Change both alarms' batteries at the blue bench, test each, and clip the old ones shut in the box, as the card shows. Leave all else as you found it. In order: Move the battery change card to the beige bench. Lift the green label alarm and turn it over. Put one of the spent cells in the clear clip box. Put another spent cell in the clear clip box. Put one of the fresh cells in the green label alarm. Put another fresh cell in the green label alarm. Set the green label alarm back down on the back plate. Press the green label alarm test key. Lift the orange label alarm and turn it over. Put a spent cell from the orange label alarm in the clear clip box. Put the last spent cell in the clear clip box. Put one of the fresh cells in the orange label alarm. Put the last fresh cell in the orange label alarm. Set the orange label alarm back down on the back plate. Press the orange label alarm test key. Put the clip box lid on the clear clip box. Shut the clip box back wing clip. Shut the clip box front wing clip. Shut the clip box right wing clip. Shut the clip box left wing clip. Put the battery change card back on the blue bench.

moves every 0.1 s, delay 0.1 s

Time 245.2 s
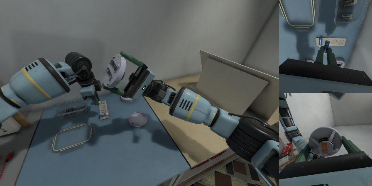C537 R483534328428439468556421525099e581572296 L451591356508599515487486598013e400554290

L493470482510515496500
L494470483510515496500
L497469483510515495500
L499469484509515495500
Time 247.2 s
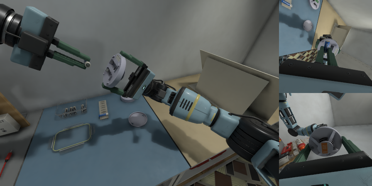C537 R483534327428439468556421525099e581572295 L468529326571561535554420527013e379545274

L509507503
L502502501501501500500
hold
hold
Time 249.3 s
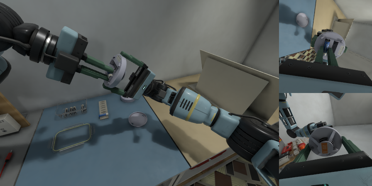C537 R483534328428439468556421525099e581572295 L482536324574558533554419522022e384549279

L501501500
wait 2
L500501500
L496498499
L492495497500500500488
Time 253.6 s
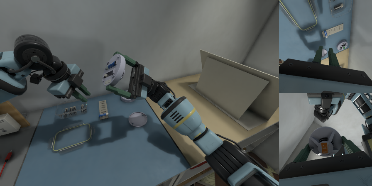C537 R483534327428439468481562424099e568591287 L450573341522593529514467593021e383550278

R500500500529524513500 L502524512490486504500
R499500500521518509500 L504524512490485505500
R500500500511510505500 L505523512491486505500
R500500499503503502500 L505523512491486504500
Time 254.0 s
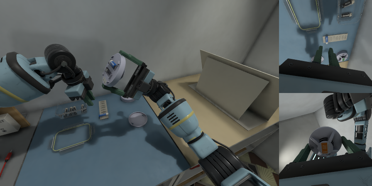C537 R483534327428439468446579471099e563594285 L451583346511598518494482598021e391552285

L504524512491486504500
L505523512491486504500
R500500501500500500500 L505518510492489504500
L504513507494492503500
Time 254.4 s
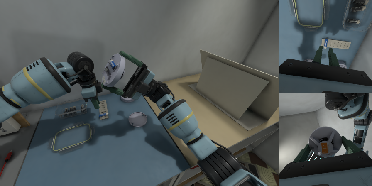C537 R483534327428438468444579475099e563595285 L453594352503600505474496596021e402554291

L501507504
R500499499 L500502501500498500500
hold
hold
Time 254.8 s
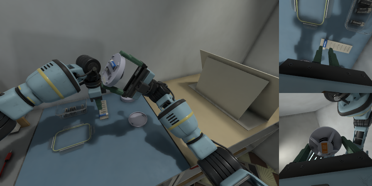C537 R483534327428438468444579475099e563595285 L454597354500600500466500594021e407554293

hold
L503509501
L505519501
L506526501
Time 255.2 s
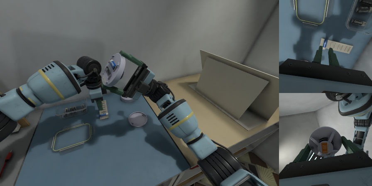C537 R483534327428439468444579475099e563595285 L455600354500600500466500594021e408555294

L506528501
L504525501
L501519500
L500509500
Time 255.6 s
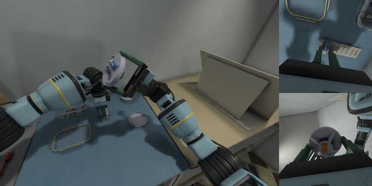C537 R483534327428438468444579475099e563595285 L457611355500600500466500594021e410560293

L500503500
hold
L500500500500501500479
hold
hold
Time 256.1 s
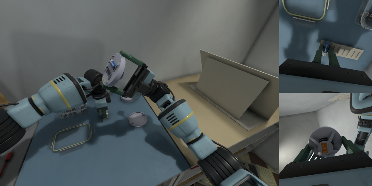C537 R483534327428438468444579475099e563595285 L457612355500600500466500594016e410562293

hold
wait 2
L500489500
L499478498501501500500
L496468493504505499500
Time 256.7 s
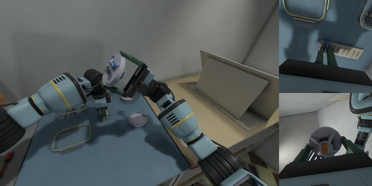C537 R483534327428438468444579475099e563595285 L457611354500600500467500594012e410561293

L493464486506509497500e473484490
L491464482508513496500
L490468480509515496500
L490471479509515496500
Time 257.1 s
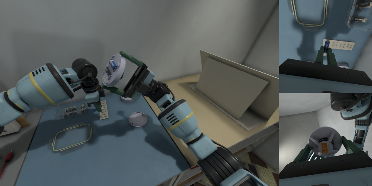C537 R483534327428439468444579475099e563595285 L454596349504600509479492597012e399555289

L491470479509515496500
L491470479509515495500
L491469479509515495500
L492469480509515496500
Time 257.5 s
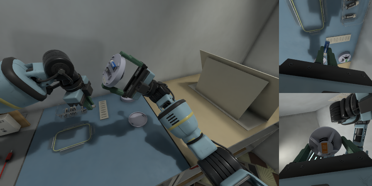C537 R483534328428438468444579475099e563595285 L450583340513597522501478598012e385552280

L493469481510515496500
L495469482510515496500
L496469482509515496500
L499468485509515495500
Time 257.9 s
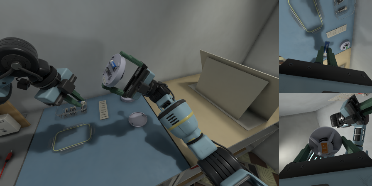C537 R483534328428439468444579475099e563595285 L447570331525591532521463590012e376549270

L501468487509515495500
L504468489509515496500
L507468491510515496500
L511467494510515495500e498493497
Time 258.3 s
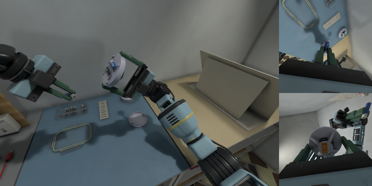C537 R483534328428439468444579475099e563595285 L447556325539584537537449577012e371546264

L514466497509514495500e502492503
L518466501509514496500e507492510
L522467504510515496500
L524468505510515496500
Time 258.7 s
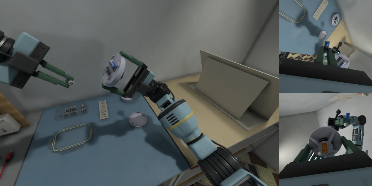C537 R483534327428438468444579475099e563595285 L453541323552576539549436559012e372543265

L525470505510515496500
L526480507510515495500
L526492508510514495500
L523503508508512496500
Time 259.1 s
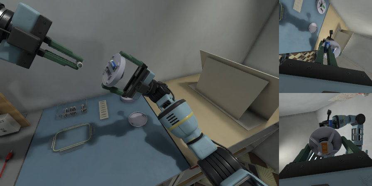C537 R483534327428438468444579475099e563595285 L464529325565566536556425536012e378542273

L518509506506509497500
L510507503
L503502501501501500500
L500500500
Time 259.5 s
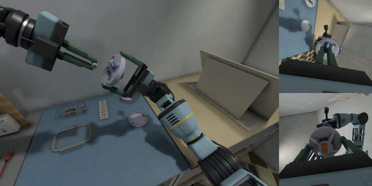C537 R483534327428438468444579475099e563595285 L472531328573560533557420521012e381546276

hold
hold
L504502495496505498500
L508504491493510497500
L510505490491512496500
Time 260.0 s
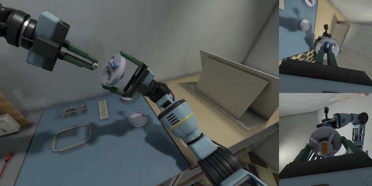C537 R483534327428439468444579475099e563595285 L472531327574560529557420521012e382546277

L511504490491512496500
L511505490491512496500
L510505491492511497500
L508505497495507498500
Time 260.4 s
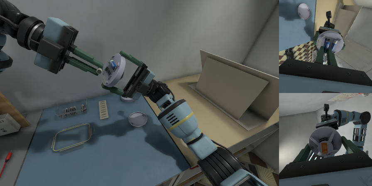C537 R483534327428438468444579475099e563595285 L477533323581558507556420521012e386550281

L507505503
L503504507
L500502507501498501500
L501502505505492502500
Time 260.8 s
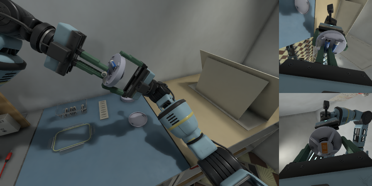C537 R483534328428438468444579475099e563595285 L479535323582557499556420521012e389552283

L503503502509487504500
L504503501510486504500
L504503501509487503500e490492492
L502502501507490502500
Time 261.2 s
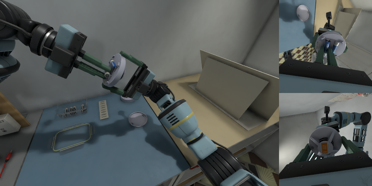C537 R483534328428439469444579475099e563595285 L481536324578560517556420522012e386550281

L501501500504494501510
L501501500502498501507
hold
L501501500500500500500
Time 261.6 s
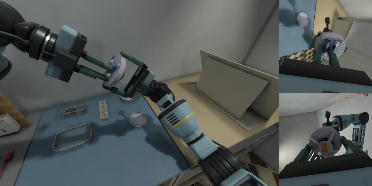C537 R483534328428439468444579475099e563595285 L481536324575560529556420521022e384548279

hold
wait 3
L500500500
L496497499
L492495498500500500487
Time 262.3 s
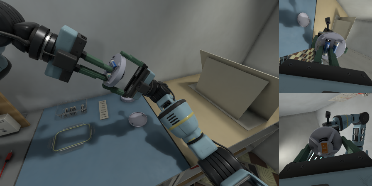C537 R483534328428439468444579475099e563595285 L481536324575560529556420521019e384548279

L493495499
L497498502
L501501503
L504504503
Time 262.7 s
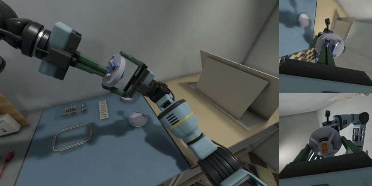C537 R483534327428439468444579475099e563595285 L479535324575560529556420521003e383547278

L505504502
L505504502
L504503501
L501502500500500500506
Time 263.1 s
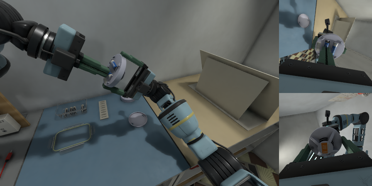C537 R483534328428439468444579475099e563595285 L480536325574560529556420521003e384548279

L493496500
L484489502499500499509
L480487505
L482490508500500500500
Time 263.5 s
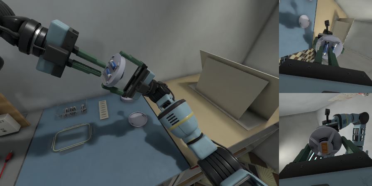C537 R483534327428439468444579475099e563595285 L476533326575560529556420522017e383547278

L489494506
hold
hold
hold
hold
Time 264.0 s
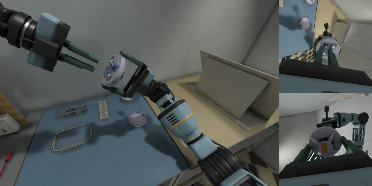C537 R483534327428438468444579475099e563595285 L472531328575560529556420522017e382547277

L492494498
R500501500 L484491497499498501508
R500504501501500496500 L479500502495493502500
R500508502503501491500 L479512510492488503514
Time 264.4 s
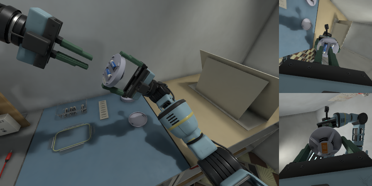C537 R483534327428439468445579475099e563595285 L467529327573561530556421524025e380546275

R501513503504501487500 L481520516491486505500
R501517503504501484500 L484523518490485505508
R502518503505501483500 L485524517490485505500
R502518503505501482500 L485523516491485505507
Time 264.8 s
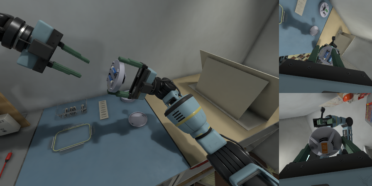C537 R483541329416457466462590480099e570591288 L459538334562570535553429547040e378545273

R502518504505501482500 L485523516491485505500
R503518504505501483500 L484523517490485505507
R503519504504502483500 L484523517490485504500e503497503
R503519504504502482500 L485523516491485504508
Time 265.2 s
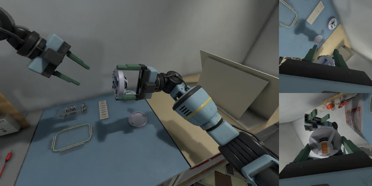C537 R484549330408484465487598488099e578583291 L452548341549579536544442568054e379545274

R503518504505501482500 L485523515491485505500
R504518504505501482500 L485524515490485505507
R505519505505501482500 L485524516491485505500
R505519505505501483500 L485523515491485505507
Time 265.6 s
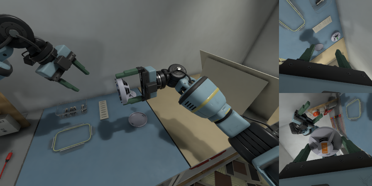C537 R485557332406512467514599495099e584575294 L446558349535587534530455584069e381545277

R505518505505502483500 L485523515491485505500
R505518504505502482500 L485523515490485505508
R505517504505501482500 L485522514490485505500
R506517505504501483500 L485522514491485505507
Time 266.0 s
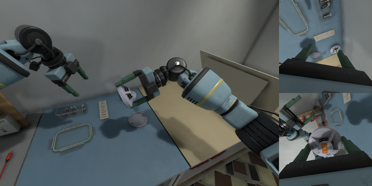C537 R487565334412539471540592502099e587567296 L439569355522594527512470595084e386546281

R506518505504501483500 L485522514491485505500
R506518505505501482500 L486522514491486504507
R506517505505501482500 L485522514491486505500
R506517505505502483500 L485522514491485505508
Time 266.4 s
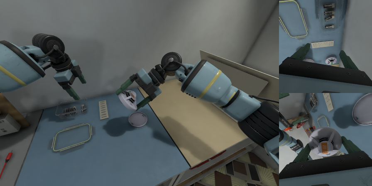C537 R490573337425562476563578507099e586559298 L433578362511598516492484598098e393546286

R507517505505501483500 L486522514491485505500
R507516505505501482500 L487521513491486505504
R507516505505501482500 L489517511493488504500
R508516505505501483500 L491513508495491503500
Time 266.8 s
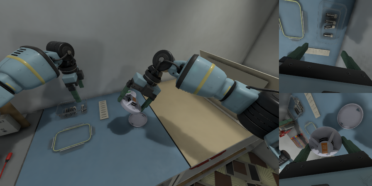C537 R493581339444581483581558511099e582552299 L427588368502600503471497596110e403546292

R508515504505502483500 L495507504497495502500
R508515505505502482500
R508515505504501482500
R508515505504501482500
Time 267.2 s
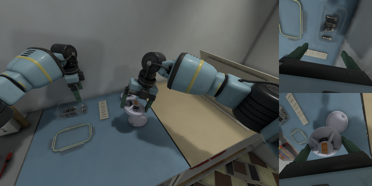C537 R496588341468594491594533512099e577546301 L425590370500600500465500594110e410546295

R508514505505501483500
R508513505505501483500
R506510504504501486500
R504508503503501489500
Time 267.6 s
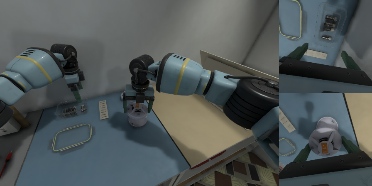C537 R500595343493600498599507512099e568543301 L425590370500600500465500594110e409546295

R503504502
hold
R501500500500500500500
hold
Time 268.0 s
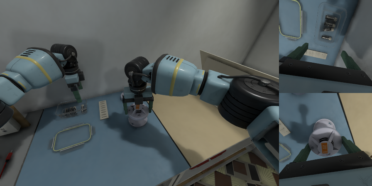C537 R501596344500600500599500511099e565542301 L425590370500600500465500594110e409546295

hold
hold
R499510504 L504501493
R499522508 L508502484
R498530510 L511503475
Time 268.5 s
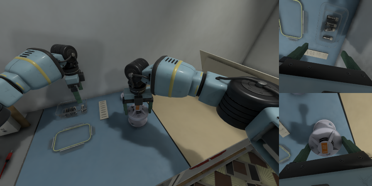C537 R500599345500600500599500511099e564543301 L426591367499600500465500594110e408547294

R498531510501500500500 L514503469500499499500
R499526506 L515504466
R500518502 L515504466500499500500
R500514500 L516504466
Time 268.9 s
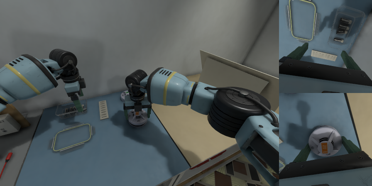C537 R500612349500600500599500511099e560550301 L432592354500600500464499593110e396551288

R500511499 L516504466
R500508499 L516505466500499499500
L515505468
L513504474e491501493
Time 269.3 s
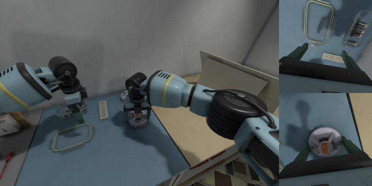C537 R500614349500600501599500511099e560551301 L439594339500600501463499593110e389554283

L510502481
L505501490
hold
hold
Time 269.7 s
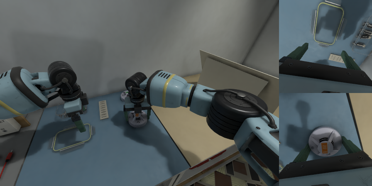C537 R500613349500600501599500511099e560551301 L442595332500600501463499593110e386554280

hold
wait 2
L500500502
hold
hold
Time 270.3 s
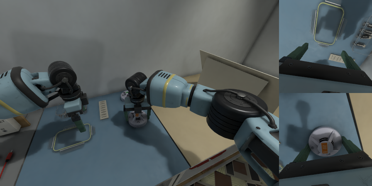C537 R500613349500600501599500511099e560551301 L442595332500600501463499593110e386554281

hold
R501511500
R501513500499501500500
R501514500500509500500
R501514500500520500500
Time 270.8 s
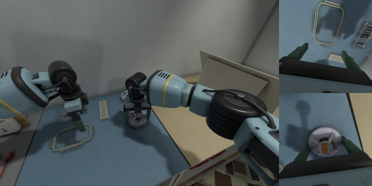C537 R500614349500600501600500509099e559551301 L442595332500600501463499593110e386554281

R501514499499532500500
R501514499499542500500
R501514499500546500500e500503500
R501513499500545500500
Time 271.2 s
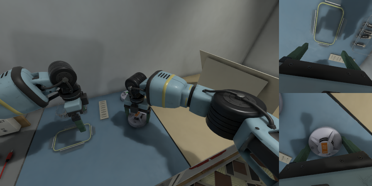C537 R500614349500600501591500458099e559552301 L442595332500600501463499593110e386554281

R501513499500537500500
R502512499500527500500
R501505500500515500500
R501497500
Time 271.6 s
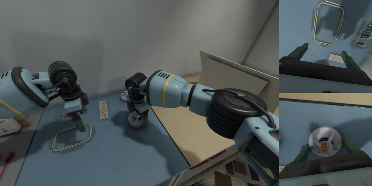C537 R500614349500600500561500421099e559551301 L442595332500600501463499593110e386554281

R500490500500498500500
R500484500500493500500
R500483500500491500500
R500485500500492500500
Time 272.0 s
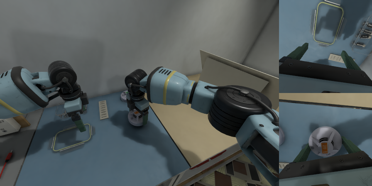C537 R500609349501600500565500424099e560549301 L442595332500600501463499593110e386554280

R500491500500495500500
L500501500
hold
hold
hold
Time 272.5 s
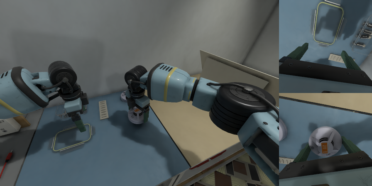C537 R500606349500600501570500428099e560547301 L442595332500600501463499593110e386554280

R500504500
R500510500499500501500
R500514500
R500514500
